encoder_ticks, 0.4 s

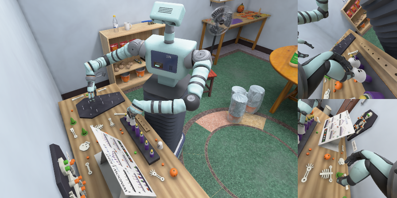R joints 10 62 3 118 93 -88 29, 419 -351 251, 0 0 -100, 91 42 0, 45, tips 12 11 104, 20 68 105, 5 68 105. L joints 70 23 -75 82 118 -66 -35, 386 -81 156, 0 -1 -100, 41 91 -1, 6, tips 12 -29 104, 19 -46 103, 5 -48 103. Torso joints 332. Base. Camera 994 382 957, -67 -37 -65, -47 88 -2
2157,2751,2080,3390,3102,1047,2374,45,12,11,104,20,68,105,5,68,105,2845,2308,1199,2983,3388,1302,1653,6,12,-29,104,19,-46,103,5,-48,103,332,0,0,2048

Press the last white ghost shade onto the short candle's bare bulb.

2166,2751,2075,3385,3103,1044,2375,45,13,10,104,20,68,105,5,68,105,2832,2302,1198,2967,3383,1303,1637,12,12,-28,104,21,-56,107,6,-53,106,330,0,0,2048
